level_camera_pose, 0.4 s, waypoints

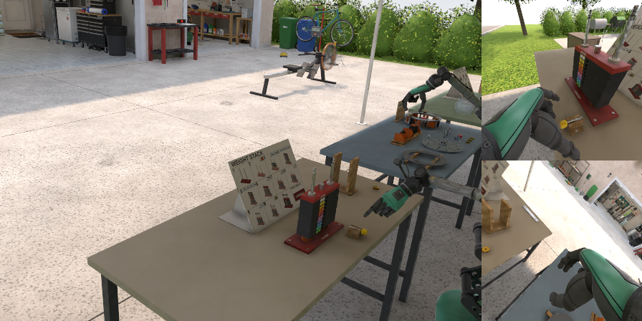R 916 544 2208, -1 100 1, -91 -1 41, 50, tips 15 14 124, 24 79 125, 6 80 126, -10 40 66, -22 39 60. L 556 783 1523, -44 82 38, 66 1 75, 72, tips 15 12 123, 15 -106 123, 6 -44 74, -10 -41 66, -21 -39 60. Base. Camera 907, 2 37 93, 100 -5 0
R729636802499600501409499541050t500500500i500500500m500500500r500500500l500500500 L639696631456582538566501575072t500500500i500500500m500500500r500500500l500500500 B500500500

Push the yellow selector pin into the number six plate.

Rl501500499 L638700631456582538566501575057t500490501i500517502l499500500
